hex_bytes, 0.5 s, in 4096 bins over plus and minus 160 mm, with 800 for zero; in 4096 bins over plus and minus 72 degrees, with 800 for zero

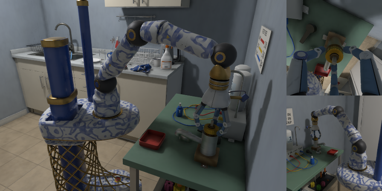R 243 366 594, 0 100 1, -56 1 -83, 55, tips 0 -36 147, 31 18 147, -31 18 147. Base. Camera 501, 0 39 92, 100 -1 0

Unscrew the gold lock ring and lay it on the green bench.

8018007FF801804DB0AFE8008508037D37E98048317E5800800800800
